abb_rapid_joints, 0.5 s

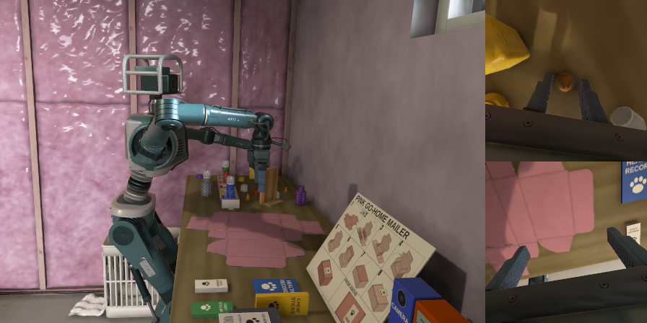R joints -27 122 26 94 118 -84 17, 434 -416 1081, 0 0 -100, 0 -100 0, 110. L joints 71 55 -81 45 -103 66 39, 557 586 844, 18 19 -96, 73 -68 0, 37. Torso joints 392. Base. Camera 283 -1680 1424, 7 98 -21, 100 -6 4
T_ROB_R: MoveAbsJ [-26.6,121.9,25.9,94.4,118.0,-83.9,17.3], vmax, fine, tool0;
T_ROB_R: g_MoveTo 110.0;
T_ROB_L: MoveAbsJ [71.5,54.9,-81.0,44.6,-102.6,65.9,39.0], vmax, fine, tool0;
T_ROB_L: g_MoveTo 36.7;
Set_torso [391.7];
Set_base [0.0,0.0,0.0];

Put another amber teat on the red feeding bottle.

T_ROB_L: g_MoveTo 13.7;
